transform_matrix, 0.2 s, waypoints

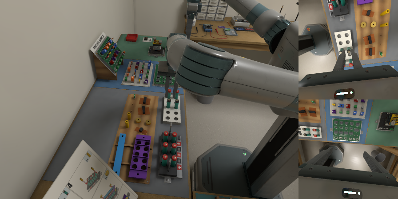R 493 -324 267, 0 0 -100, 0 -100 0, 128. L 541 16 105, -1 1 -100, 100 6 -1, 24. Base. Camera 539 695 669, 11 -74 -67, -98 -17 3
right matrix: 1.000 -0.001 -0.002 0.493 -0.001 -1.000 0.001 -0.324 -0.002 -0.001 -1.000 0.267; gripper: 0.128
left matrix: -0.064 0.998 -0.007 0.541 0.998 0.064 0.006 0.016 0.007 -0.007 -1.000 0.105; gripper: 0.024
base: 0.000 0.000 0.000

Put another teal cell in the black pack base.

right matrix: 1.000 -0.001 -0.003 0.493 -0.001 -1.000 0.000 -0.324 -0.003 0.000 -1.000 0.267
left matrix: -0.064 0.998 -0.002 0.543 0.998 0.064 0.000 0.006 0.000 -0.002 -1.000 0.088
